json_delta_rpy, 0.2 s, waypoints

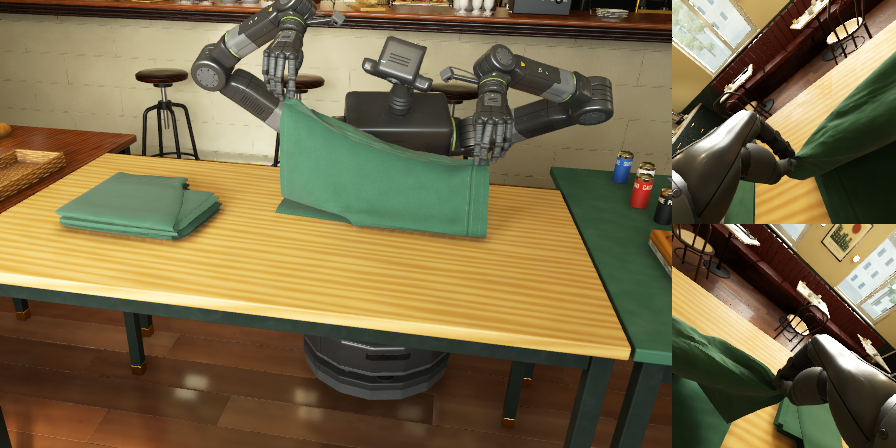R 421 -292 1054, 20 -4 -98, 95 -22 21, 0, tips 12 44 124, 21 46 124, 1 53 128, -12 47 121, -28 49 109. L 545 114 949, 20 -4 -98, -95 23 -21, 0, tips 17 -37 125, 22 -53 126, 8 -50 127, -12 -47 122, -28 -49 109. Base. Camera 1720 -263 1339, -91 6 -42, 5 100 2

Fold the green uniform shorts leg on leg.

{"right": {"position": {"x": -32.5, "y": 7.3, "z": -11.0}, "rotation": {"roll": -0.2, "pitch": -1.0, "yaw": 0.0}, "thumb": {"thumb_x": 6.8, "thumb_y": 28.1, "thumb_z": -14.7}, "index": {"index_x": -2.3, "index_y": -14.4, "index_z": -7.4}, "middle": {"middle_x": 3.5, "middle_y": -13.6, "middle_z": -7.5}, "ring": {"ring_x": 0.0, "ring_y": 0.3, "ring_z": 0.4}, "little": {"little_x": 0.3, "little_y": 0.2, "little_z": 0.0}}, "left": {"position": {"x": -19.4, "y": 5.1, "z": -7.3}, "rotation": {"roll": -0.1, "pitch": -1.0, "yaw": 0.0}, "thumb": {"thumb_x": 1.4, "thumb_y": -33.7, "thumb_z": -16.0}, "index": {"index_x": -2.8, "index_y": 20.4, "index_z": -9.4}, "middle": {"middle_x": -3.8, "middle_y": 10.3, "middle_z": -5.7}, "ring": {"ring_x": 0.0, "ring_y": -0.1, "ring_z": 0.1}, "little": {"little_x": -0.1, "little_y": -0.4, "little_z": 0.0}}}
